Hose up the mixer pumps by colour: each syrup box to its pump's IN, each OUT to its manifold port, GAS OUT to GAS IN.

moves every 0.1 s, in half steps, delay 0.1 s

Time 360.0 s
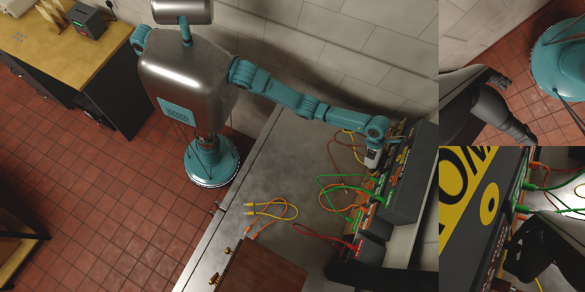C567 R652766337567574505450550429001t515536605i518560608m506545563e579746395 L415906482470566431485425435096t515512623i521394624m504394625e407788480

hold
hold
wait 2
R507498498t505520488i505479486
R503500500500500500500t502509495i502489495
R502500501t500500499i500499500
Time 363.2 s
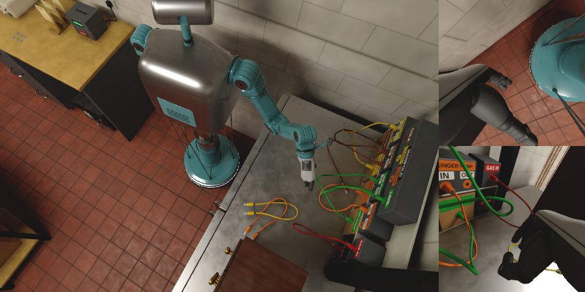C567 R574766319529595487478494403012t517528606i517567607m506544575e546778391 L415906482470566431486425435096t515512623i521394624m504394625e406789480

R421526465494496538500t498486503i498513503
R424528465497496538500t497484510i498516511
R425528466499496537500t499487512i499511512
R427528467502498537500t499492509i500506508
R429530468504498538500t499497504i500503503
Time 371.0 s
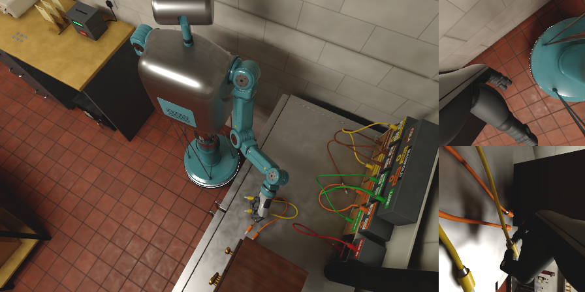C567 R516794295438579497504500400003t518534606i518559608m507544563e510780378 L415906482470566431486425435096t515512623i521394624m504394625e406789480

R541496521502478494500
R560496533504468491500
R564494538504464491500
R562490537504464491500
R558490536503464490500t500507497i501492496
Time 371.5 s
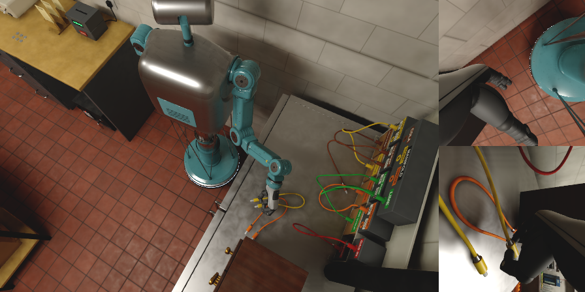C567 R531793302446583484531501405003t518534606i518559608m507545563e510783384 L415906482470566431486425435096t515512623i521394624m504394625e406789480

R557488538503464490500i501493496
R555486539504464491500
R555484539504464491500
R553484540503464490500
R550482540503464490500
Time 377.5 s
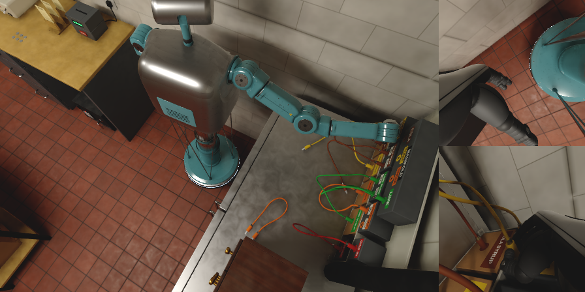C567 R665766367536591480549500587003t518534605i518559607m507546562e574735375 L415906482470566431486425435096t515512623i521394624m504394625e406789480

R506502495t501520489i504481487m500499501
R510502493t502522487i505478485
R513500490t502523486i505477484
R516500489
R517498488
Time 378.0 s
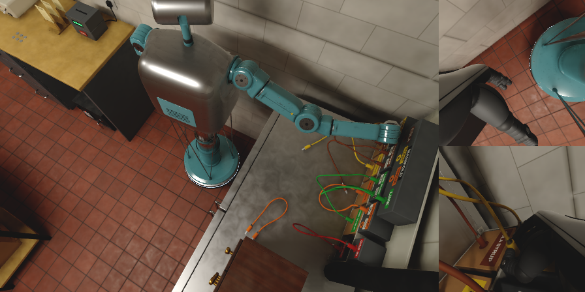C567 R667767365536591480549500587002t518535605i519559608m507545563e575732376 L415906482470566431486425435096t515512623i521394624m504394625e406789480

R521498486
R524498485498502499500
R522498487
R517498490
hold
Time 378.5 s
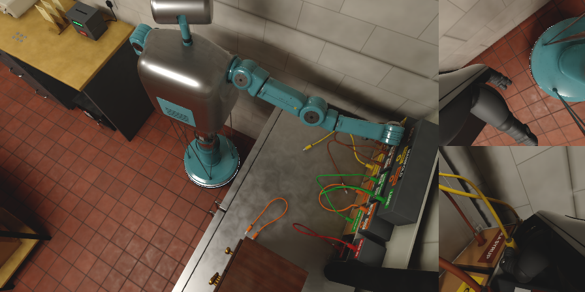C567 R668766364536591480549500587001t520536604i519559608m507545563e579724378 L415906482471566431485425435096t515512623i521394624m504394625e406789480

hold
hold
R509500494t500513494i502486493
R501500498500502500500t500501500i500498500
R501500498t500499500i500501500
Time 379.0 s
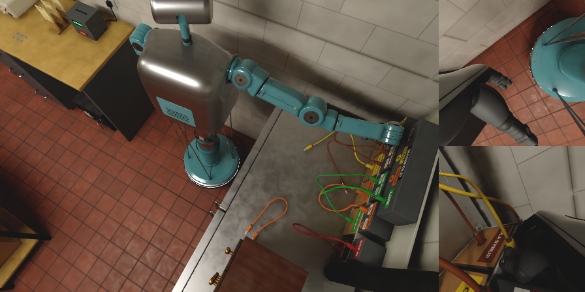C567 R668766364536591479549500587002t521535605i518560608m506545563e577728377 L415906482470566431486425435096t515512623i521394624m504394625e406789480

R501500498t500498500
R493490502t499498500i500501499
R485476506t499497500i500501499
R475462513t498493502i499507499m500499504
R467458517i499506500m500500506
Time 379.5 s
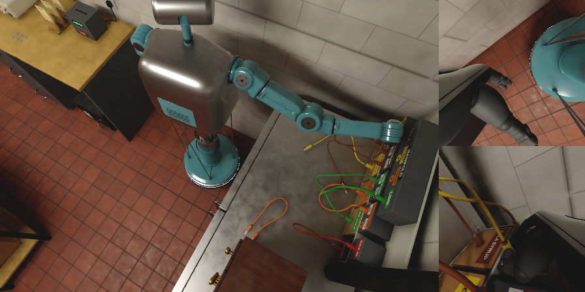C567 R666761366536591479549500587009t520530605i519563608m506544564e575733375 L415906482470566431486425435096t515512623i521394624m504394625e406789480

R475472513t498496501m500500506
R489490504m500500506
Rt499500500m500499505
Rt499500500
R496496502m500500502
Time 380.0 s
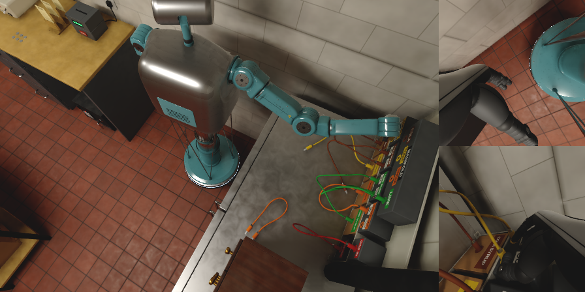C567 R662758368536591479550500587014t518526606i518568608m506543573e573736373 L415906482470566431486425435096t515512623i521394624m504394625e406789480

R470482507500502500500t500503499i500497499
R438468509500506500500t500501500i500498500
R413468502500516497500t500503499i500497499
R400478492498524496500t500500501i500500501
R395494483495528496500i500501500
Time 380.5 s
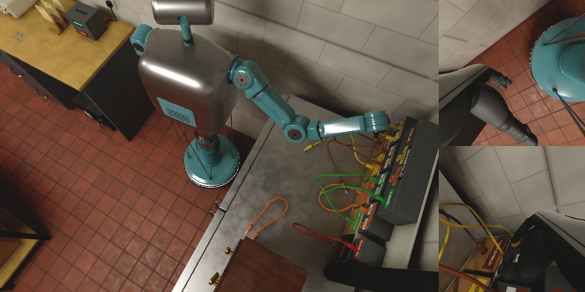C567 R646751368535590475558500581011t517529606i518565607m506544574e562749369 L415906482470566431486425435096t515512623i521394624m504394625e406789480

R397506477494532495500t500499500
R401520472494534495500
R406534469494534495500
R417550467491534496500
R430564467489536494500
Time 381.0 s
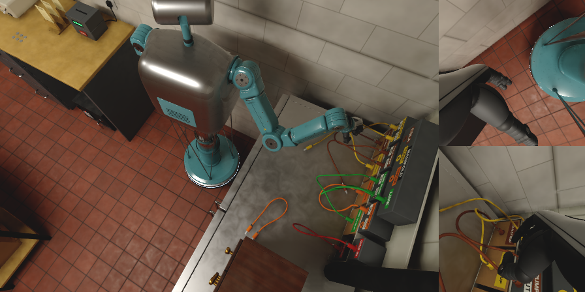C567 R620758360530586459580501560012t517528606i518566607m506544574e541767369 L415906482470566431486425435096t515512623i521394624m504394625e406789480

R447574467488536496500
R461582465488534496500
R475584456488534496500
R487584448488534496500
R504580438488532496500
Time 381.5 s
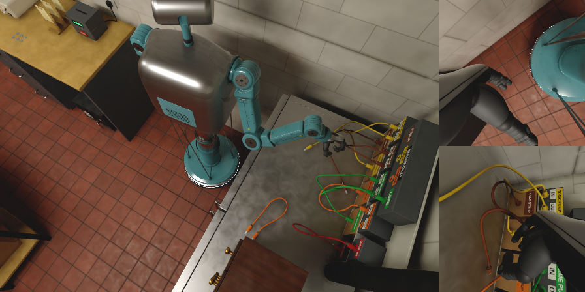C567 R610779349517579442595502531012t517528606i518566607m506544574e523779378 L415906482470566431486425435096t515512623i521394624m504394625e406789480

R522574431488528496500
R539564432491520496500
R551552436
R555538447497504498500
R550526460497502498500
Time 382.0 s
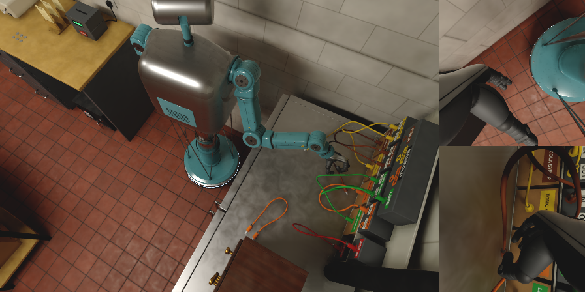C567 R619794332510575434599501516012t517528606i518566607m506544574e527779379 L415906482470566431486425435096t515512623i521394624m504394625e406789480

R533512480
hold
R503498500
hold
hold
R504506488506498499500
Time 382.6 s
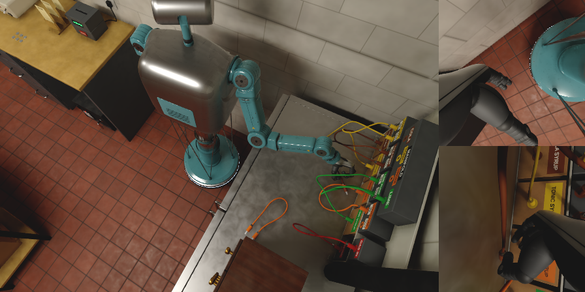C567 R623796329510574434599501515012t517528606i518566607m506544574e531778378 L415906482470566431486425435096t515512623i521394624m504394625e406789480

R507512478510494500500
R509516472512492501500
R511516473512492501500
R508518476
R508522479e512494497
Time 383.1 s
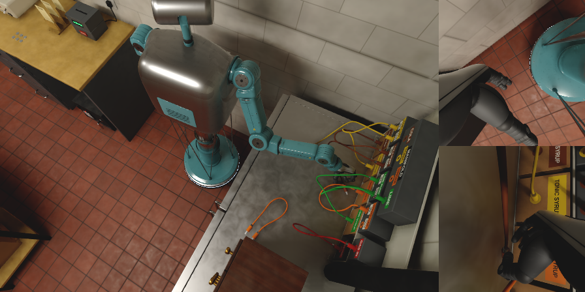C567 R625800323513580441598500520012t517528606i518566607m506544574e533774373 L415906482470566431486425435096t515512623i521394624m504394625e406789480

R505518484
R504512488
R502508491
R501504496
R501502498
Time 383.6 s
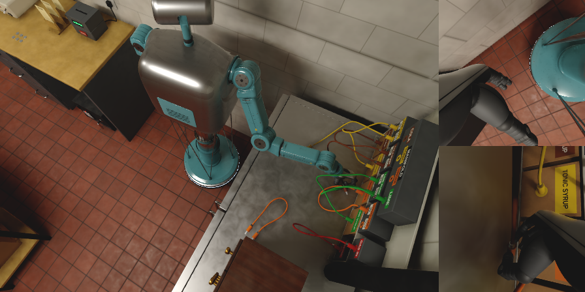C567 R627804320513580441598499521012t517528606i518566607m506544574e534773373 L415906482470566431486425435096t515512623i521394624m504394625e406789480

hold
Rt500500501
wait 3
R501500498t500503500i500498501
Rt500505499i500495500
Ri500495500
Ri500495500
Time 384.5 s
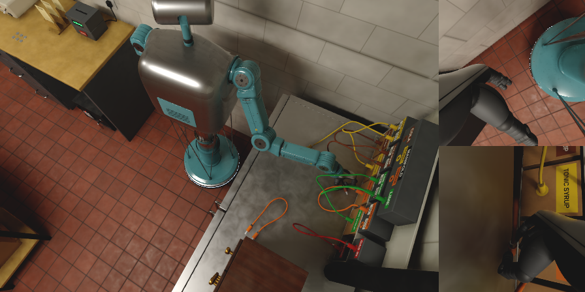C567 R627804319513580441598499521008t518531607i518563608m506544574e535773373 L415906482470566431486425435096t515512623i521394624m504394625e406789480

Rt500502500i501495500
Rt500499500i500499500
Rt501502499i501496498m500500499
Rt501507497i502492496m500500497
Rt501510496i502489495
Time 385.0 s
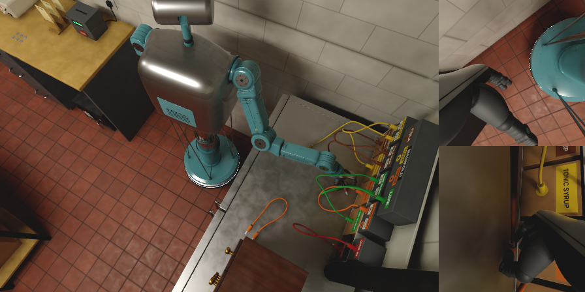C567 R627804319513580441598499521005t518532606i518560608m507544573e535773373 L415906482470566431486425435096t515512623i521394624m504394625e406789480

R496496505m500500497
R492490514t500510496m500500497
R488482526i502489494m500500497
R485472534m500500497
R481466541m500500497
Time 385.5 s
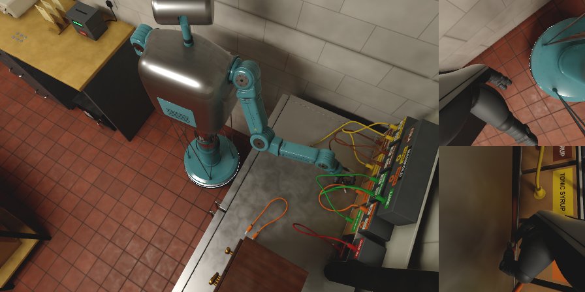C567 R625801323513580441598499521004t518533606i519559609m507544568e532775374 L415906482470566431486425435096t515512623i521394624m504394625e406789480

R479464544
R487476530m500500497
R494492511
R500500500
Rm500501498
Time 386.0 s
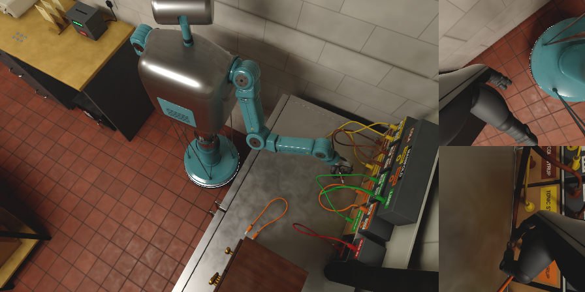C567 R622795331513580441598499521003t518533606i519559609m507544564e529777376 L415906482470566431486425435096t515512623i521394624m504394625e406789480

hold
hold
R500498500
hold
hold
hold
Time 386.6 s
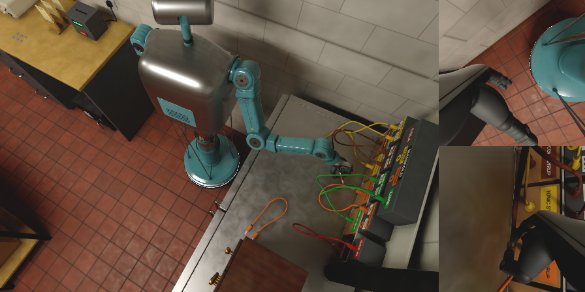C567 R622795330513580441598499521004t518533606i519559609m507545563e529777376 L415906482470566431486425435096t515512623i521394624m504394625e406789480

hold
R484474521500492500500t501514493i502485491
R469446541499482502500t501515492i502484490
R467424550497472500500i503483490e474492481
R477412547497466500500t502516491e487482470
